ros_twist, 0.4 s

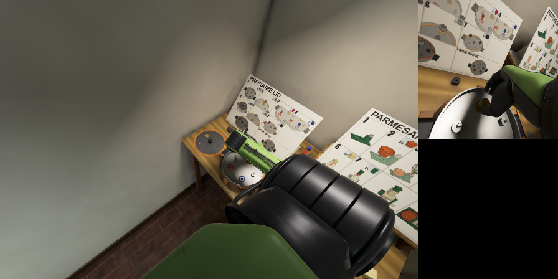R 295 -442 94, 2 -5 -100, -40 -91 3, 35, tips 15 22 124, 23 72 125, 6 72 125, -10 40 66. Base. Head -37 54. Camera 108 -44 772, 46 -35 -81, -61 -80 0

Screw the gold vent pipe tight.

twist: {linear: {x: -0.007, y: 0.011, z: -0.005}, angular: {x: 0.00, y: 0.01, z: 0.00}}
gripper: {position: 0.035}
thumb: {thumb_x: 0.000, thumb_y: 0.000, thumb_z: 0.000}
index: {index_x: 0.000, index_y: 0.000, index_z: 0.000}
middle: {middle_x: 0.000, middle_y: 0.000, middle_z: 0.000}
ring: {ring_x: 0.000, ring_y: 0.000, ring_z: 0.000}
cmd_vel: {linear: {x: 0.000, y: 0.000}, angular: {z: 0.000}}
head: {pan: 0.00, tilt: 0.00}
